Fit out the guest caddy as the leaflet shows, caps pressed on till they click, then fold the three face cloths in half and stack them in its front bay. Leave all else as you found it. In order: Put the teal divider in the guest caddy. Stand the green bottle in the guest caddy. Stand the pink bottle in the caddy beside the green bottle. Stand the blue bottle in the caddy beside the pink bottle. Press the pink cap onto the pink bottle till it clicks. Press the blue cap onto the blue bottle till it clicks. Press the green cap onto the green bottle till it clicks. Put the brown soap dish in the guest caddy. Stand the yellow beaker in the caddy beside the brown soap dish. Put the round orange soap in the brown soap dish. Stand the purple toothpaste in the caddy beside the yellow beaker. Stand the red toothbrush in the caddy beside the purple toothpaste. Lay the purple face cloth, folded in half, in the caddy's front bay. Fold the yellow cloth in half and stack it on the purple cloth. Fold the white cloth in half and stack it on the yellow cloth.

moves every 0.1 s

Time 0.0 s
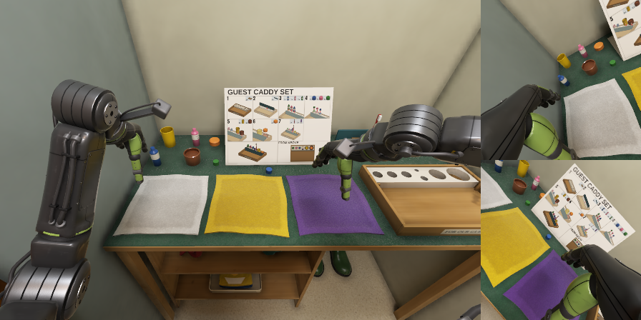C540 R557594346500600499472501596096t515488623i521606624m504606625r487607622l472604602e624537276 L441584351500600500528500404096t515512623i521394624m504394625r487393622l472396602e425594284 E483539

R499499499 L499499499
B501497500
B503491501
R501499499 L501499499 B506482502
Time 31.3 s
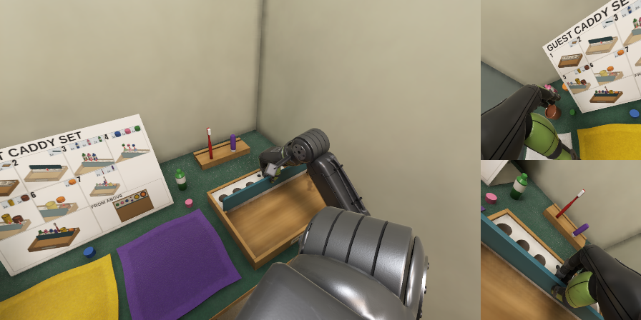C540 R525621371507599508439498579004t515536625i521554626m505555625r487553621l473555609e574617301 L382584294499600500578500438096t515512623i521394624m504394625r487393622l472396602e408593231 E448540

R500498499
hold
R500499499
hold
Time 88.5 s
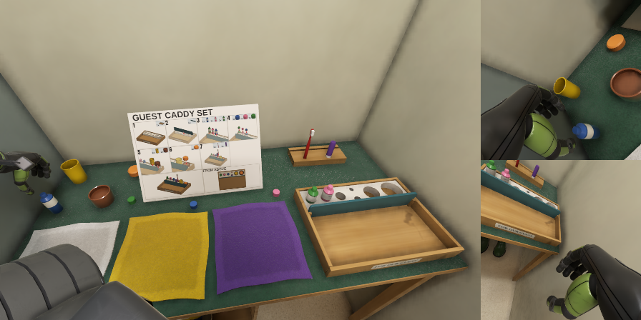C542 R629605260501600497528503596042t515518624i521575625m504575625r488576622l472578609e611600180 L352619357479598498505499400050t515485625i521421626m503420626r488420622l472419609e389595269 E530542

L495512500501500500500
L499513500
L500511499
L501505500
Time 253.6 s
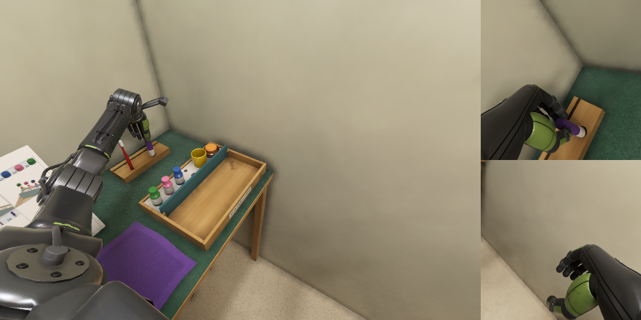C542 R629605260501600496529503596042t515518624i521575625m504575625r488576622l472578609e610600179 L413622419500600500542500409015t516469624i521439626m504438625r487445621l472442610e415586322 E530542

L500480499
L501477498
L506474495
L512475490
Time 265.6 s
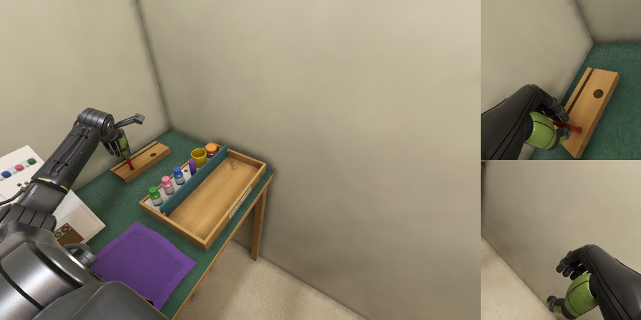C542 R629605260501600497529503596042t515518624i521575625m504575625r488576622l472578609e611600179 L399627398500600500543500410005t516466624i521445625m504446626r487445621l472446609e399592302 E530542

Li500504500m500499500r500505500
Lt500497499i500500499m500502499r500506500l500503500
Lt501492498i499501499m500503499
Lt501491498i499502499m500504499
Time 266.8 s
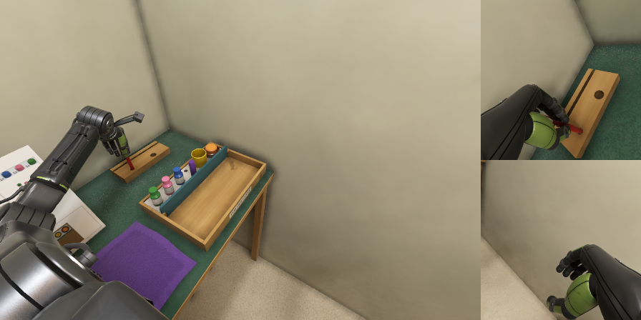C542 R629605260501600497529503596042t515518624i521575625m504575625r488576622l472578609e611600179 L399625399500600500543500410003t516464624i521447624m504446626r487451621l472449609e398591302 E530542

L501488499
L500487499
L500487499
L500487499
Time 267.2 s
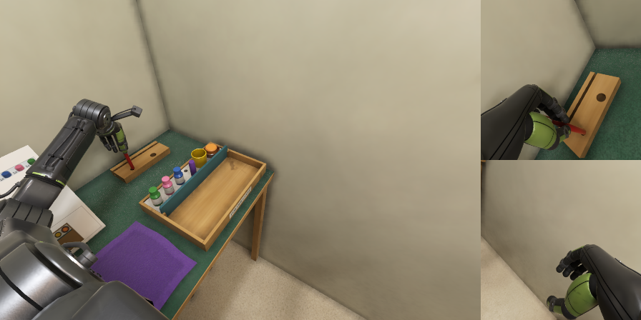C542 R629605260501600497529503596042t515518624i521575625m504575625r488576622l472578609e611600179 L399620399500600500543500410003t516464624i521447624m504446626r487451621l472449609e398589302 E530542

L501486499
L501482499
L503479499
L511480498
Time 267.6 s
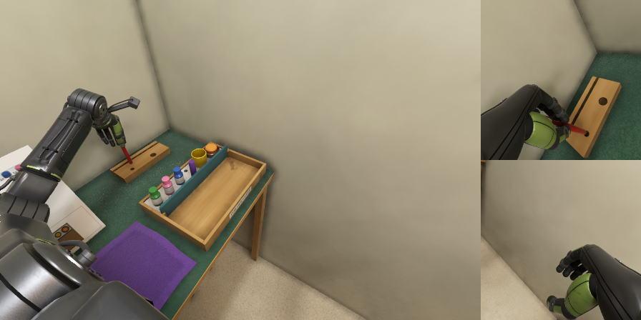C542 R629605260501600496529503596042t515518624i521575625m504575625r488576622l472578609e611600179 L400613398500600500543500410003t516464624i521447624m504446626r487451621l472449609e397586304 E530542

L522486497
L531493496i500501500m500505498
L536497495
L538500495t499493498i500502500
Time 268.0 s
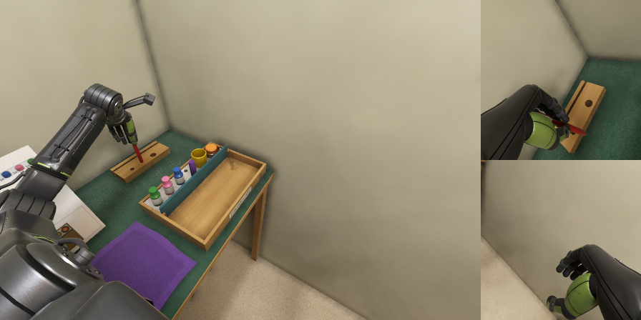C542 R629605260501600496529503596042t515518624i521575625m504575625r488576622l472578609e611600179 L413611397500600500543500410003t516464624i521447625m504446626r487451621l472449609e399586306 E530542

L538500495t499492498i499503499m500506497
L538500495t499491497i499504499
L538500495
L537500495499500500500t499491497m501507497r500501500l500501500
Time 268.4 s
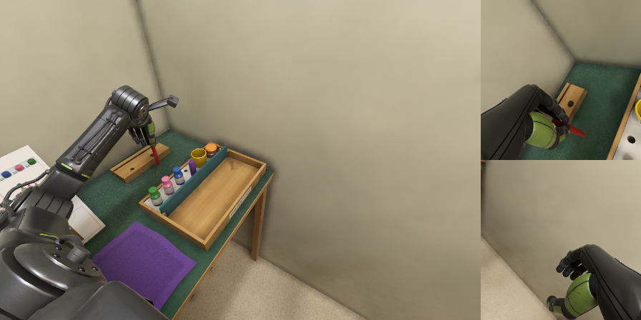C542 R629605260501600496529503596042t515518624i521575625m504575625r488576622l472578609e610600179 L430611395500600500543500410001t515463624i521448625m503446626r487451621l472449609e403589310 E530542

L537500495
L537500495
L536500496
L530500496
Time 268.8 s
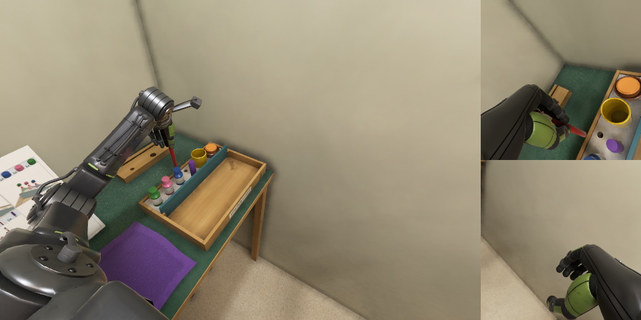C542 R629605260501600496529503596042t515518624i521575625m504575625r488576622l472578609e610600179 L445612393500600500543500410001t515463624i521448625m504446626r487452621l472450609e411592315 E530542

L524500496t498495499i500502499m501506497
L516500497
L509499498
L504499499t498493498i500501500
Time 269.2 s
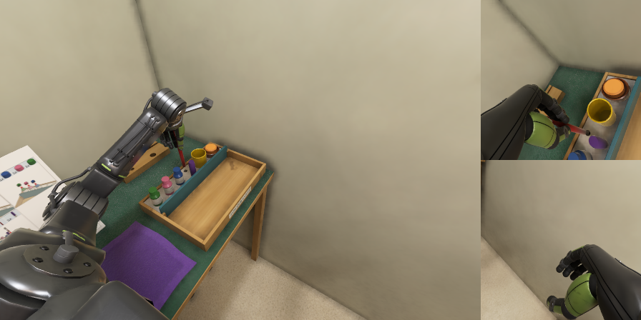C542 R629605260501600496529503596042t515518624i521575625m504575625r488576622l472578609e610600179 L452612393500600500543500410002t515464624i521448625m504446626r487452621l472450609e416594317 E530542

L501499499
hold
hold
L499502499
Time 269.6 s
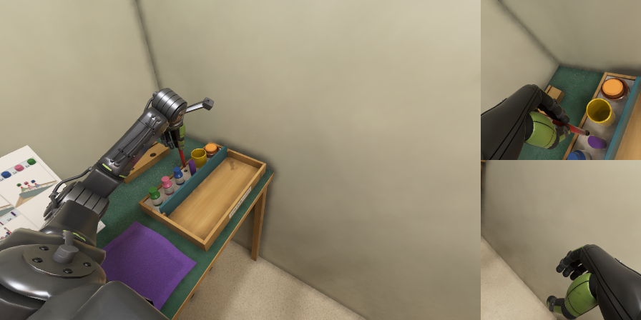C542 R629605260501600496529503596042t515518624i521575625m504575625r488576622l472578609e610600179 L452612393500600500543500410002t515464624i521448625m504446626r487452621l472450609e416594317 E530542

L499506500
L499509500
L499510500500500501500
L499509500
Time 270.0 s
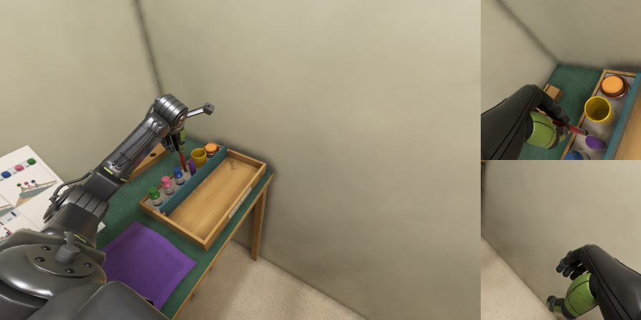C542 R629605260501600497529503596042t515518624i521575625m504575625r488576622l472578609e610600179 L451616393499600499543500410002t515464624i521448625m504446626r487452621l472450609e416596316 E530542

L499507500
L500504499
hold
hold
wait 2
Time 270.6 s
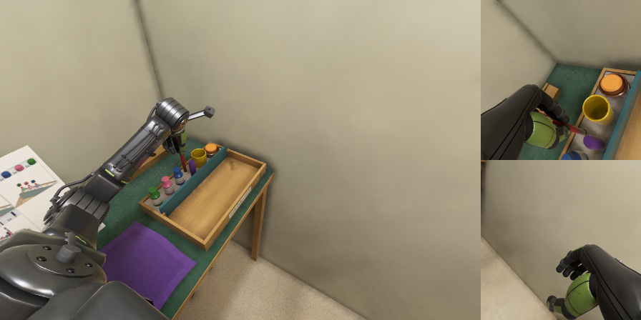C542 R629605260501600496529503596042t515518624i521575625m504575625r488576622l472578609e610600179 L452618393499600500543500410002t515464624i521448625m504446626r487452621l472450609e416596316 E530542

L500499500
L500500500
L500503500
L499504499
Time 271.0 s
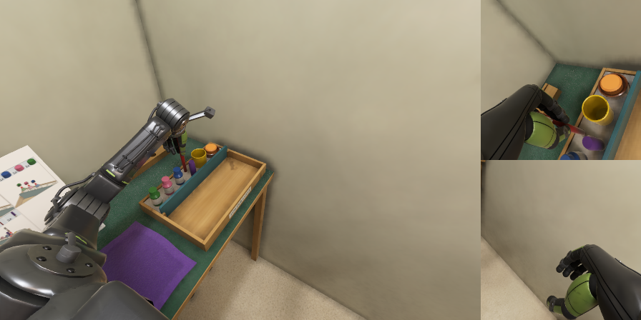C542 R629605260501600496529503596042t515518624i521575625m504575625r488576622l472578609e610600179 L452619393499600500543500410002t515464624i521448625m504446626r487452621l472450609e416597316 E530542

L499504499
L500504499
L500504499
L499504499
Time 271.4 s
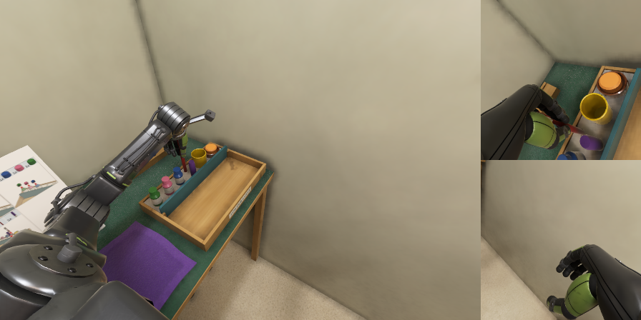C542 R629605260501600496529503596042t515518624i521575625m504575625r488576622l472578609e610600179 L452621393499600500543500410002t515464624i521448625m504446626r487452621l472450609e416598315 E530542

L499504499
L499505499
L500505499
L500504499
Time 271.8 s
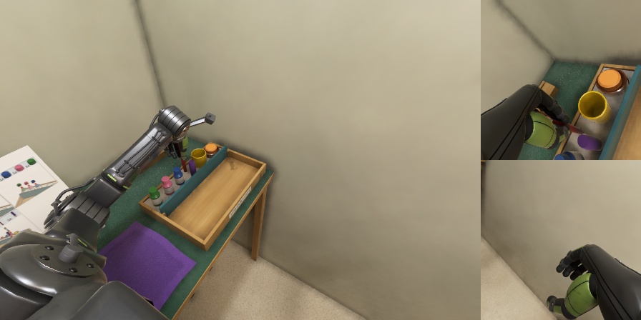C542 R629605260501600496529503596042t515518624i521575625m504575625r488576622l472578609e610600179 L452624393499600500543500410002t515464624i521448625m504446626r487452621l472450609e416598314 E530542

L500504499
L499504499
L499504499
L500503499
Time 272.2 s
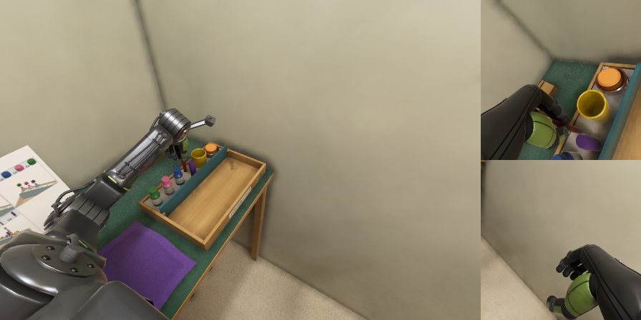C542 R629605260501600497529503596042t515518624i521575625m504575625r488576622l472578609e610600179 L451625393499600500543500410002t515464624i521448625m504446626r487452621l472450609e416599314 E530542

L500499499t499491497i500502499m500507496
hold
hold
hold
Lm501507497
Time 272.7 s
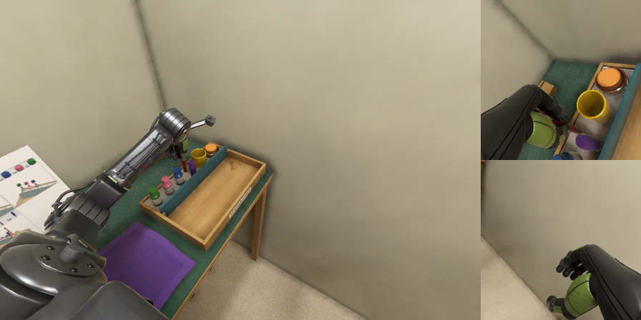C542 R629605260501600496529503596042t515518624i521575625m504575625r488576622l472578609e610600179 L452625393499600500543500410001t515463624i521448625m503446625r487452621l472450609e416599314 E530542

hold
Lt499493497m501506497
Lt500497499i500501500m500503499
Lt500501500i500499500m500499500r500499500l500499500
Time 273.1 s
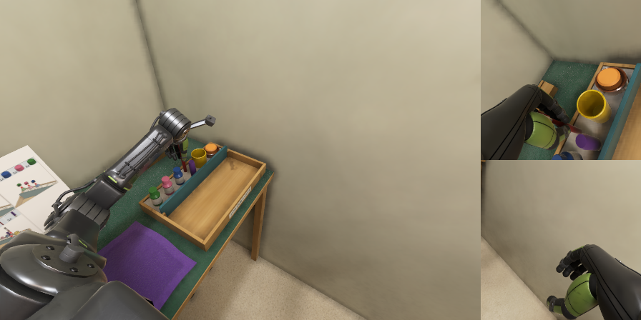C542 R629605260501600497529503596042t515518624i521575625m504575625r488576622l472578609e610600179 L452625393499600500543500410002t515464624i521448625m504446626r487452621l472450609e416599314 E530542

Lt500503500i500497500m500497500r500497500l500497500
Lt500505500i500495500m500495500r500495500l499495500
Lt500514500i500486501m500482501r499483500l500480500
Lt500519500i500477500m500480499r499471501l500474501
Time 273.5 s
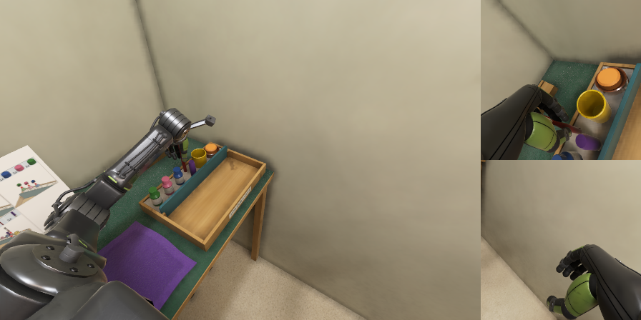C542 R629605260501600496529503596042t515518624i521575625m504575625r488576622l472578609e610600179 L452625393499600500543500410014t515470624i521442625m504439626r487446621l471443609e416599314 E530542

Lt500514500i500481500m500485499r500477500l501478500
Lm500493499
Ll501496499
Lr501499500
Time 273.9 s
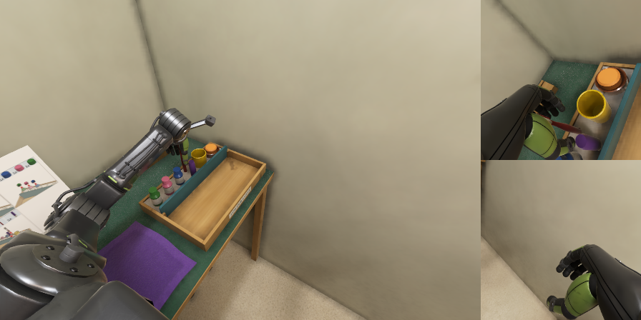C542 R629605260501600496529503596042t515518624i521575625m504575625r488576622l472578609e610600179 L452625393499600500543500410046t515484624i521423625m504423625r487423622l473421609e416599314 E530542

Ll500499500
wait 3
L500497499
L500495499
L500493499
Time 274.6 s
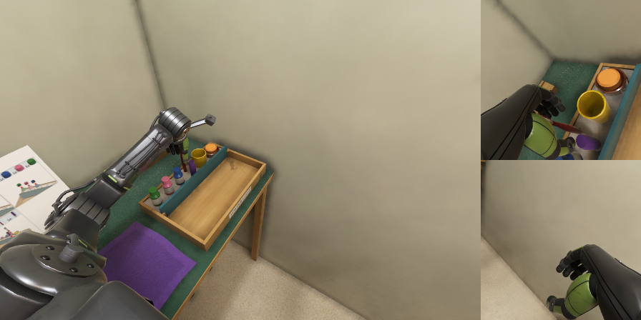C542 R629605260501600496529503596042t515518624i521575625m504575625r488576622l472578609e610600179 L452624393499600500543500410046t515484624i521423625m504423625r488422622l472420609e416599314 E530542

L499492499
L499492499
L499493499
L500493499
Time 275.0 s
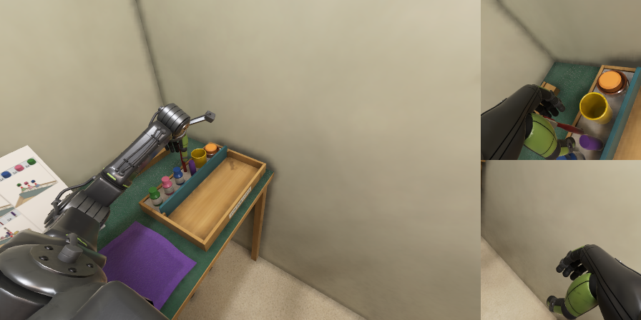C542 R629605260501600496529503596042t515518624i521575625m504575625r488576622l472578609e610600179 L452622393499600500543500410046t515484624i521423625m504423625r488422622l472420609e416598315 E530542

L500493499
L500493499
L499493499
L499490499
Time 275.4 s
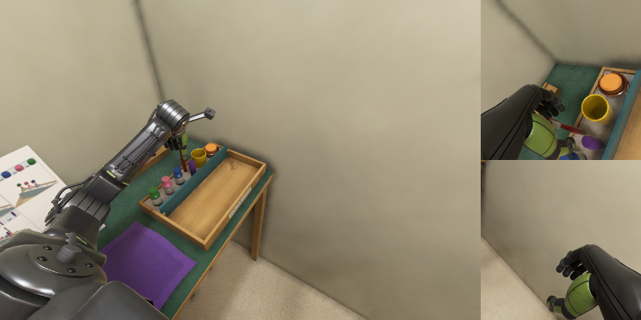C542 R629605260501600496529503596042t515518624i521575625m504575625r488576622l472578609e610600179 L452620393499600500543500410046t515484624i521423625m504423625r488422622l472420609e416597315 E530542

L500486499
L500480499
L500475499
R498499502 L499472499
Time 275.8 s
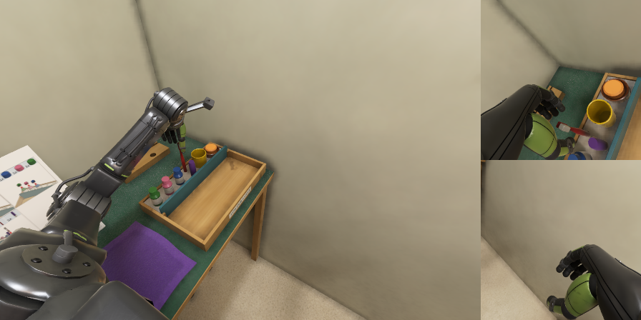C542 R629605260501600496529503596042t515518624i521575625m504575625r488576622l472578609e610600179 L452610393499600500543500410046t515484624i521423625m504423625r488422622l472420609e417595318 E530542

R495500506 L500472499
R489500514501500501500 L505475496500502500500
R484501522 L511479493500504500500
R479501529501500502500 L522489486500506499500
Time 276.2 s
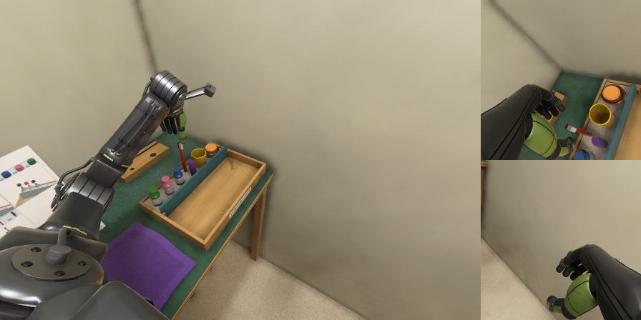C542 R624606268500600497529503596042t515518624i521575625m504575625r488576622l472578609e612599183 L455601392499600500540501408046t515484624i521423625m504423625r488422622l472420609e419591321 E530542

R476502534501500502500 L534499480500509498500
R474502536502500502500e503508536 L542506475500511498500
R474502536502500502500e499511539 L545507473500512497500
R474502536502501503500e497511540 L546506472500513497500
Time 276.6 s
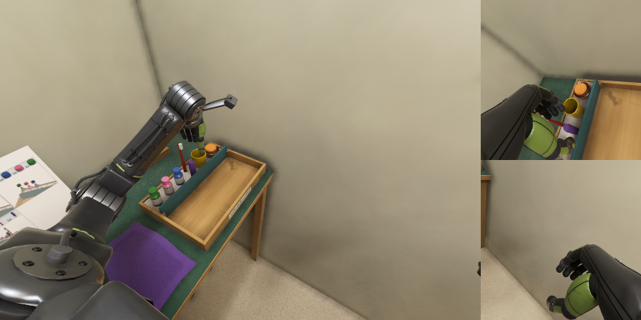C542 R613607283497600499529502596042t515518624i521575625m504575625r488576622l472578609e614602198 L473603381503600500524500403046t515484624i521423625m504423625r488422622l472420609e424596321 E530542

R474502536502501503500e495510540 L547506472500513497500
R474502536e493509540 L547506473500513497500
R474502536502500502500 L547506473500513497500
R474503536502500502500 L547507473499513498500
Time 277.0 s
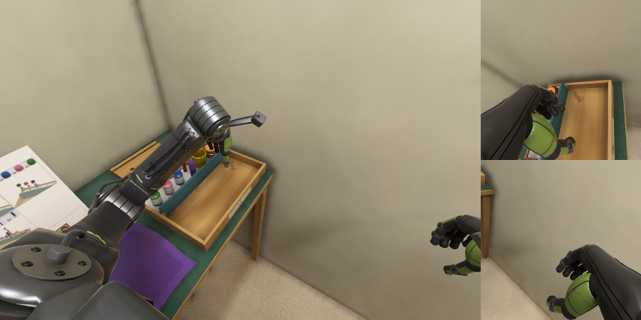C542 R602609299493600501530502595042t515518624i521575625m504575625r488576622l472578609e611605215 L494606369506600500505499400046t515484624i521423625m504423625r488422622l472420609e432601321 E530542

R475503536502500502500 L547507472499512498500
R475502536502500502500 L547506472500512497500e524508501
R474502535501500502500 L547506472500513497500
R474502535501500502500 L545506473500513497500
